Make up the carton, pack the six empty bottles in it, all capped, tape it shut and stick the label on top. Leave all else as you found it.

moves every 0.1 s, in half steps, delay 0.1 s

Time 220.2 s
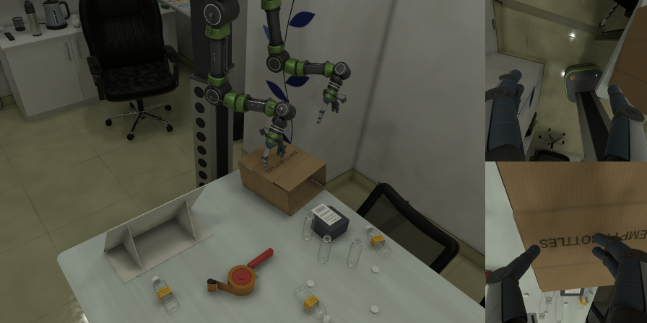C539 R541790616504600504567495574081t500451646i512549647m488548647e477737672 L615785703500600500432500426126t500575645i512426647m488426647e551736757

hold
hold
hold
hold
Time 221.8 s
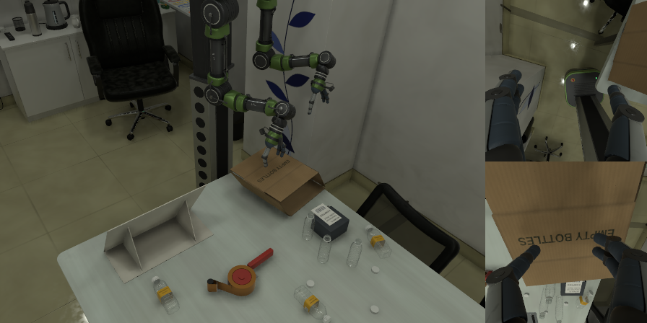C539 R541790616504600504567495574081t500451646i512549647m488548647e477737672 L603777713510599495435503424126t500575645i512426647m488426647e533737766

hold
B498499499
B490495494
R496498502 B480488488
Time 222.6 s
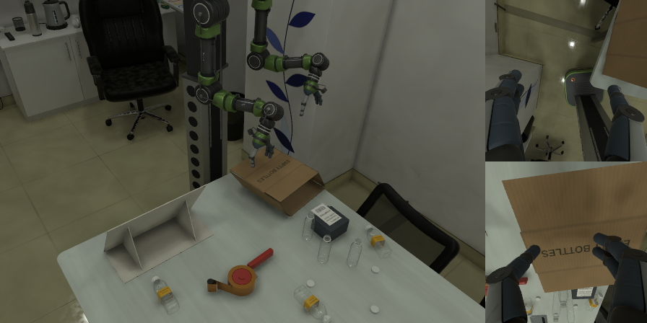C539 R518790614504600503572495569081t500451646i512549647m488548647e453737674 L586777706509599494430503428126t500575645i512426647m488426647e516737765

B441468465
B440468464
B441468464
B444470466
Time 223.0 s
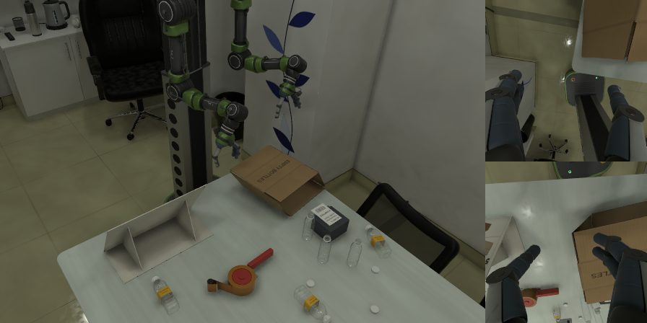C539 R478790613505600503578494562081t500451646i512549647m488548647e420737680 L555777698509599494423503436126t500575645i512426647m488426647e492737763

B450472469
B457476474
B466481479
B475487485
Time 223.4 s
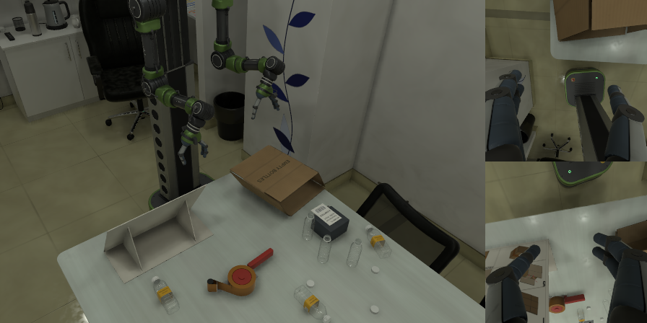C539 R445790616505600503583494555081t500451646i512549647m488548647e396737686 L529776694509599493418503443126t500575645i512426647m488426647e474737764

B487493491
hold
hold
hold
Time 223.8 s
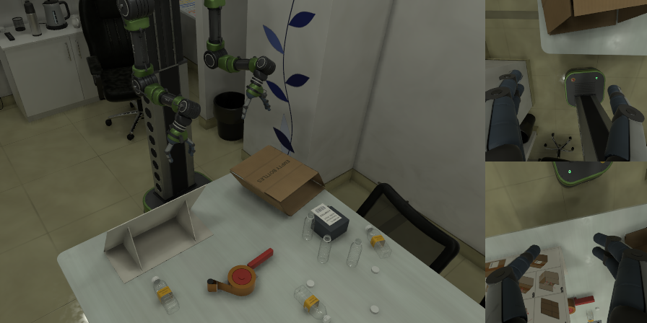C539 R438789617505600502585494553081t500451646i512549647m488548647e391737688 L523777694509599493417503444126t500575645i512426647m488426647e471737764

hold
hold
hold
hold
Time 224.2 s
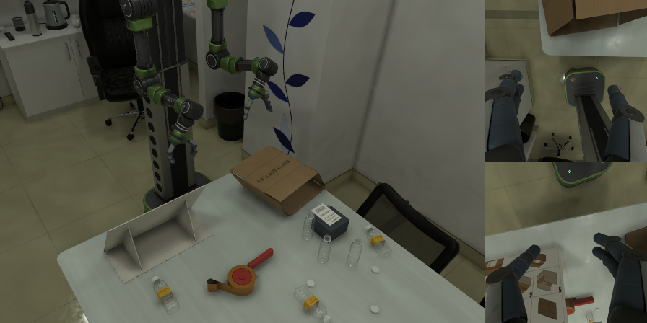C539 R438790617505600503585495553081t500451646i512549647m488548647e391737688 L524777693508599493417503444126t500575645i512426647m488426647e471737764

hold
hold
hold
R498506502 L498506502
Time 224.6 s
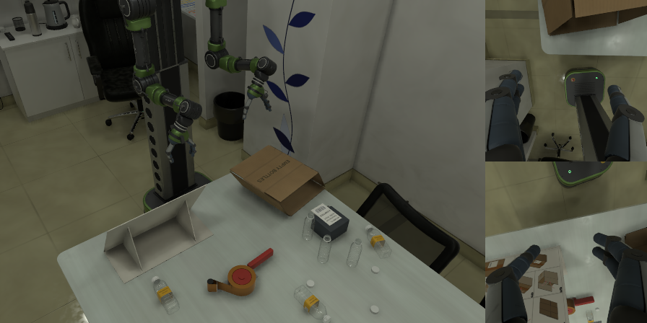C539 R439790617505600503585495553081t500451646i512549647m488548647e391737687 L524777693508599493417503444126t500575645i512426647m488426647e471737764

R496516502e500516500 L496514502e500516500
R496530502e500532500 L496528504e500532500
R498544502e500548500 L498544502e502548500
R500556502e500554500 L500556502e500554500
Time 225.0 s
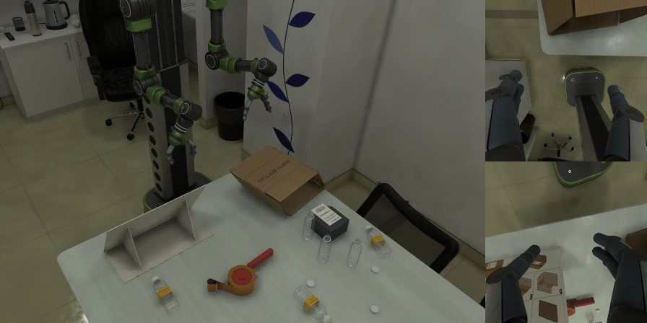C539 R438793617505600503585495553081t500451646i512549647m488548647e391741688 L524780694508599493417503444126t500575645i512426647m488426647e471741764

R500564502e500556500 L500566500e500556500
R500562500e500556500 L500564500e500556500
R498558500e500556500 L498560502e500556500
R498554502e500556500 L496556502e500556500
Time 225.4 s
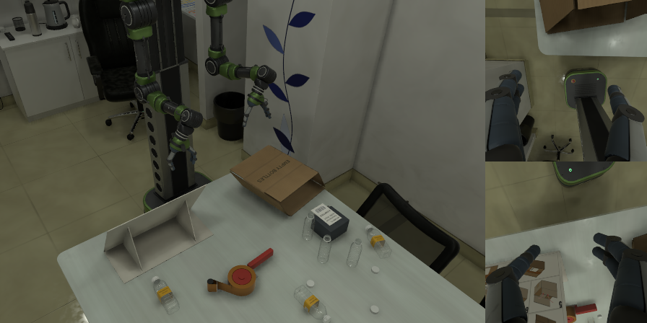C539 R439804617505600503585495553081t500451646i512549647m488548647e391750688 L524791693508599493417503444126t500575645i512426647m488426647e471750764

R498556502e500556500 L496554502e500556500
R498556502e500556500 L498556502e500556500
R498554500e500556500 L500552502e502556500
R498554500e500556500 L500554502e502556500
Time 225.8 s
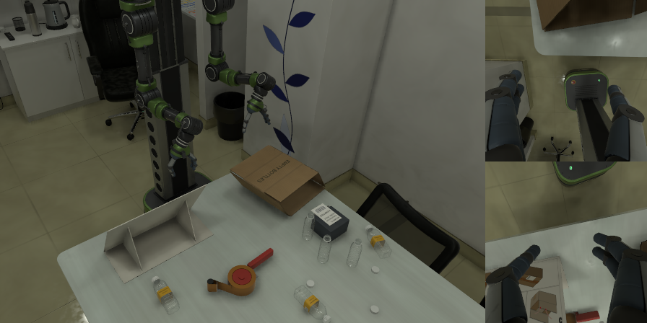C539 R438813617505600503585495553081t500451646i512549647m488548647e391759688 L524801694508599493417503444126t500575645i512426647m488426647e470759764

R500554500e500556500 L500554500e502556500
R500554502e500556500 L498554500e500556500
R500554502e500556500 L498556500e500556500
R498552502e500556500 L498554502e500556500
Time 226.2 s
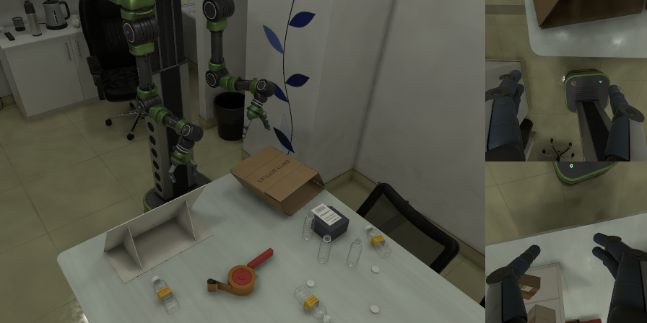C539 R438821617505600503585495553081t500451646i512549647m488548647e391768688 L524808693508599493417503444126t500575645i512426647m488426647e470768764

R498554502e500556500 L498554502e500556500
R498554500e500556500 L498552502e500556500
R498554500e500556500 L498552502e502556500
R498548500e502556498 L498548500e502556498
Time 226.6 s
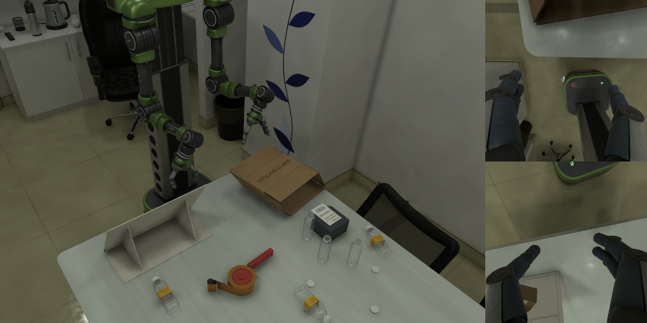C539 R438830617505600503585495553081t500451646i512549647m488548647e391777688 L524817694508599493417503444126t500575645i512426647m488426647e470777764

R500536502e502552498 L500538500e502552498
R500522502 L500524500e502536498
hold
hold
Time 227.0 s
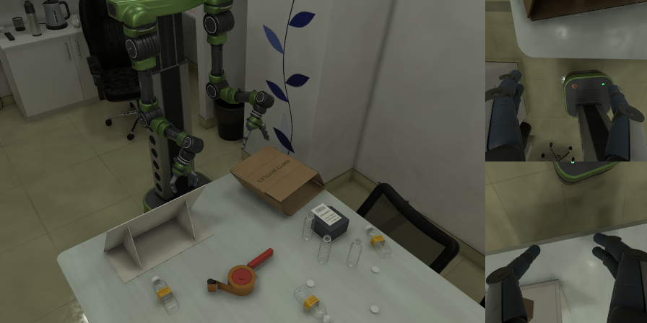C539 R438836617505600502585495553081t500451646i512549647m488548647e391784688 L524823693508599493417503444126t500575645i512426647m488426647e471784764

L498500502
hold
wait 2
R512500495490488497500 L521504512501524472500
R525498490481474494500 L542508524505550445500
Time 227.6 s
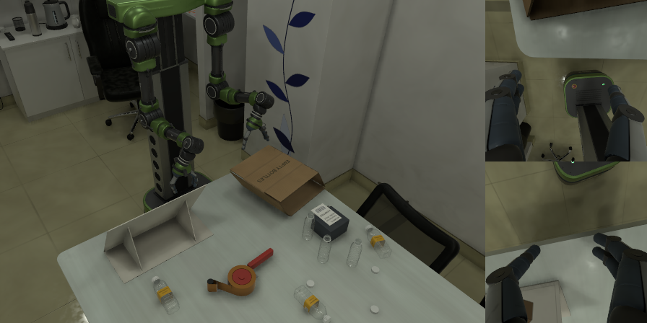C539 R439836616505600500583495555081t500451646i512549647m488548647e391784688 L525824694514599492414508449126t500575645i512426647m488426647e470784764

R535498485473464492500 L563508532509574425500
R539496484471460493500 L572506536515586418500
R539496482469458493500 L575498533522592418500
R538494480469458493500t500503500i500496500m500496500 L575496533529596421500t500495500i500504500m500504500
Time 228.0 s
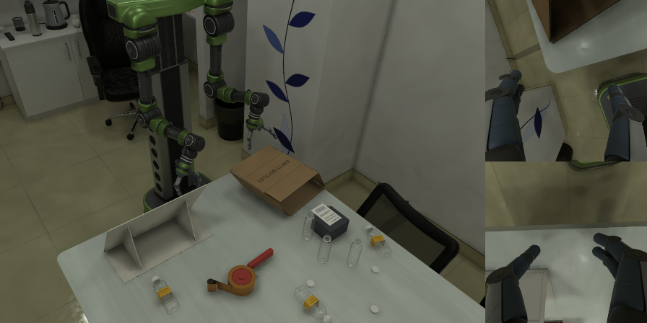C539 R445836614510599488571501571081t500451646i512549647m488548647e388784690 L536825699547587485412545486126t500575645i512426647m488426647e466783769

R536494481469458493500t500504500i500497500 L573492531535598426500t500488500i500512500m500512500
R536494481471458495500t500515499i500488500m500488500 L569492532542598432500t500488500
R537492483471460495500t500503500i500497500m500497500 L565494534548594435500t500489500i500510499m500510499
R537492483471460493500t500498500m500501500 L561496534553592439500t500489500i500510499m500510499
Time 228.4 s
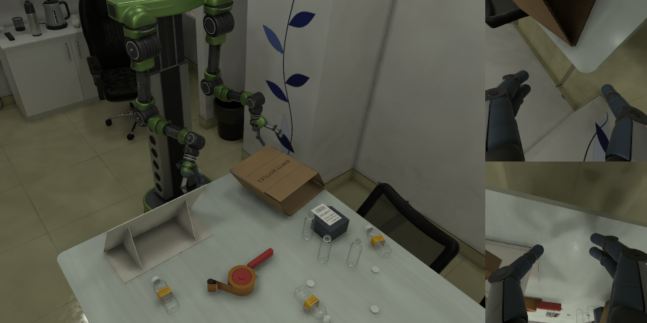C539 R451835610517596476553512584064t500460646i512541647m488541647e384783693 L549823703566569470444572540106t500562646i512438647m488439647e461782774

R539492482471460493500i500503500 L559498535555586443500t500489500i500511500m500511500
R539492484473460490500 L559500535557582446500t500489500i500512500m500512500
R539492484473462490500m500501500 L557502533555576449500t500499500i500502500m500501500
R539492486475462490500 L557504531555570449500t500496500i500504500m500504500
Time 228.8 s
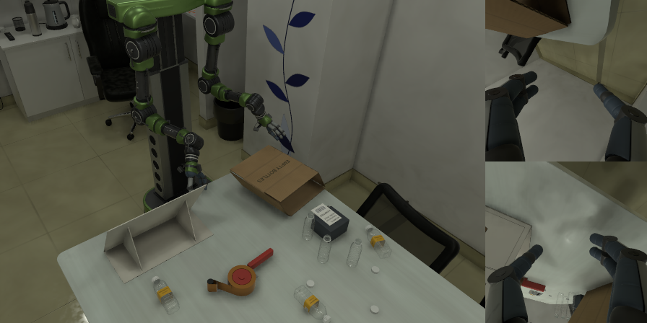C539 R459833606529589465532525591072t500454646i512544647m488544647e381783695 L560823709568558455500561579084t500551646i512450647m488450647e457781776

R541492486475464490500 L557504525550564451500t500496500i500505500m500505500
R541492488477464488500 L554504521546560452500t500496500i500505500m500505500
R541492490477464486500 L553504513540556452500t500500499i500501500m500501500
R541494492479464486500 L551504505534552453500t500495500i500503500m500503500
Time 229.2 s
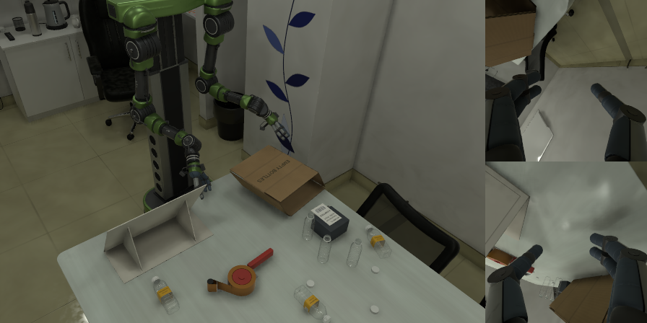C539 R465832604539583461517535592072t500454646i512544647m488544647e380782697 L568823711566553448537538585076t500548646i512454647m488454647e454781775

R541494492481466486500 L550502495524550456500t500498500i500502500m500502500
R539494492483468486500 L543500490516544458500t500496500i500504500m500503500
R528496495487478487500 L531500491509532469500t500501500i500501500m500501500
R516498499 Lt500501500
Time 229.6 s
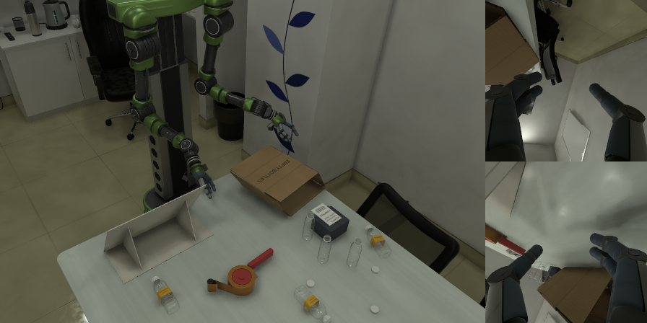C539 R472831603553575461503544590072t500454646i512544647m488544647e380782697 L575823710563544436565515574071t500545645i512457647m488456647e454781772

Lt500501500i500499500
hold
hold
hold
hold
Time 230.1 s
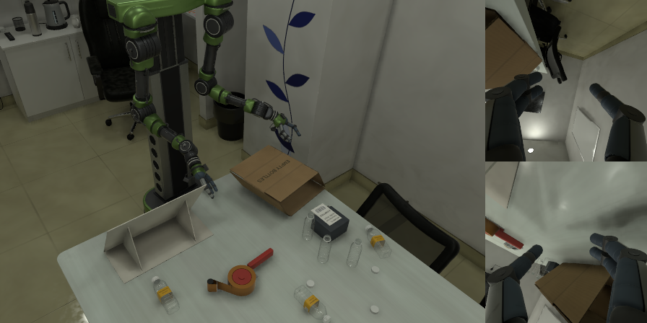C539 R473831603554575461503545590072t500454646i512544647m488544647e380782698 L576823710563543435567514573072t500546645i512456647m488456647e454781772

hold
R498498502
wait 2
L500498500
R498498500 L503498494500504498500
L511498485501510494500
L518500472501520486500
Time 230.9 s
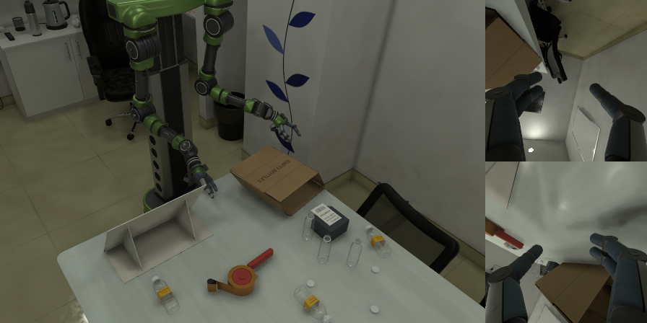C539 R472831603554575461503544590072t500454646i512544647m488544647e380782698 L576823709562543434568513572072t500546645i512456647m488456647e454782771

L526498459502528480500
L531498449504536474500
L535496441505542467500
L532494437505548463500
